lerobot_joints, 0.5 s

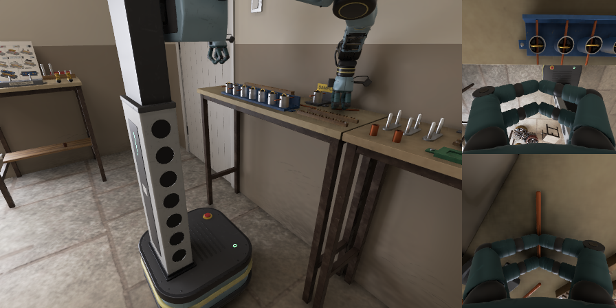R joints 79 39 -106 72 -91 65 -6, 539 -251 813, 0 1 -100, -76 -65 0, 0, tips 19 -6 108, 19 6 108, -19 6 108, -19 -6 108. L joints 93 82 -101 139 -96 84 -33, 325 265 960, 0 0 -100, 0 -100 0, 0, tips 19 6 109, 19 -7 109, -19 -7 108, -19 6 108. Torso joints 729. Base. Camera -314 -755 1063, 51 74 -43, 82 -57 -1
{"right_j1.pos": 78.5, "right_j2.pos": 38.7, "right_j3.pos": -106.3, "right_j4.pos": 71.7, "right_j5.pos": -91.1, "right_j6.pos": 64.5, "right_j7.pos": -5.8, "right_grip.pos": 0, "right_thumb_x.pos": 18.8, "right_thumb_y.pos": -6.2, "right_thumb_z.pos": 108.3, "right_index_x.pos": 18.6, "right_index_y.pos": 6.3, "right_index_z.pos": 108.1, "right_middle_x.pos": -18.6, "right_middle_y.pos": 6.3, "right_middle_z.pos": 108.0, "right_ring_x.pos": -18.6, "right_ring_y.pos": -6.3, "right_ring_z.pos": 108.1, "left_j1.pos": 92.8, "left_j2.pos": 82.1, "left_j3.pos": -101.2, "left_j4.pos": 139.2, "left_j5.pos": -96.3, "left_j6.pos": 84.2, "left_j7.pos": -32.9, "left_grip.pos": 0, "left_thumb_x.pos": 18.6, "left_thumb_y.pos": 6.1, "left_thumb_z.pos": 108.6, "left_index_x.pos": 18.6, "left_index_y.pos": -7.1, "left_index_z.pos": 108.9, "left_middle_x.pos": -18.6, "left_middle_y.pos": -6.8, "left_middle_z.pos": 108.3, "left_ring_x.pos": -18.6, "left_ring_y.pos": 6.3, "left_ring_z.pos": 108.3, "t1.pos": 729.5, "forward.pos": 0.0, "left.pos": 0.0, "turn_left.pos": 0.0}

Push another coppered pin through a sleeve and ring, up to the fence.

{"right_j1.pos": 79.2, "right_j2.pos": 39.2, "right_j3.pos": -106.3, "right_j4.pos": 73.1, "right_j5.pos": -91.2, "right_j6.pos": 65.3, "right_j7.pos": -5.5, "right_grip.pos": 0, "right_thumb_x.pos": 18.7, "right_thumb_y.pos": 0.0, "right_thumb_z.pos": 104.6, "right_index_x.pos": 18.6, "right_index_y.pos": -2.7, "right_index_z.pos": 102.5, "right_middle_x.pos": -18.6, "right_middle_y.pos": -1.6, "right_middle_z.pos": 102.4, "right_ring_x.pos": -18.6, "right_ring_y.pos": 2.0, "right_ring_z.pos": 102.5, "left_j1.pos": 92.8, "left_j2.pos": 82.2, "left_j3.pos": -101.2, "left_j4.pos": 139.3, "left_j5.pos": -96.3, "left_j6.pos": 84.2, "left_j7.pos": -32.9, "left_grip.pos": 0, "left_thumb_x.pos": 18.6, "left_thumb_y.pos": 5.1, "left_thumb_z.pos": 107.8, "left_index_x.pos": 18.6, "left_index_y.pos": -5.6, "left_index_z.pos": 107.6, "left_middle_x.pos": -18.6, "left_middle_y.pos": -5.3, "left_middle_z.pos": 107.2, "left_ring_x.pos": -18.6, "left_ring_y.pos": 4.5, "left_ring_z.pos": 107.2, "t1.pos": 729.5, "forward.pos": 0.0, "left.pos": -0.2, "turn_left.pos": 0.0}
